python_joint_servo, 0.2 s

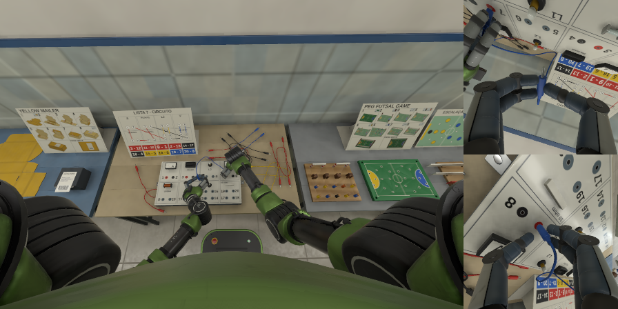R joints -28 10 68 -14 -62 -107, 476 31 64, -18 37 -91, -78 52 36, 20, tips 0 -20 146, 12 18 146, -12 17 147. L joints -34 -27 97 -66 -66 5, 425 169 143, 90 -10 -43, -1 97 -25, 6, tips 0 12 129, 12 -11 130, -12 -11 130. Torso joints 816. Base. Head 0 62. Camera 95 0 1004, 47 0 -88, 0 -100 0
right.servo_j([-0.496, 0.182, 1.190, -0.249, -1.078, -1.868])
right.gripper.move(0.020)
right.move_thumb(0.000, -0.020, 0.146)
right.move_index(0.012, 0.018, 0.146)
right.move_middle(-0.012, 0.017, 0.147)
left.servo_j([-0.600, -0.464, 1.688, -1.155, -1.158, 0.086])
left.gripper.move(0.006)
left.move_thumb(0.000, 0.012, 0.129)
left.move_index(0.012, -0.011, 0.130)
left.move_middle(-0.012, -0.011, 0.130)
torso.move(0.816)
base.move(0.000, 0.000, 0.000)
head.move(0.000, 1.082)

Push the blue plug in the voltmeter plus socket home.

right.servo_j([-0.496, 0.167, 1.261, -0.242, -1.133, -1.882])
right.move_thumb(0.000, -0.018, 0.146)
right.move_index(0.012, 0.018, 0.147)
right.move_middle(-0.012, 0.018, 0.147)
left.servo_j([-0.601, -0.464, 1.688, -1.155, -1.158, 0.087])
left.gripper.move(0.000)
left.move_thumb(0.000, 0.008, 0.125)
left.move_index(0.012, -0.007, 0.128)
left.move_middle(-0.012, -0.007, 0.128)
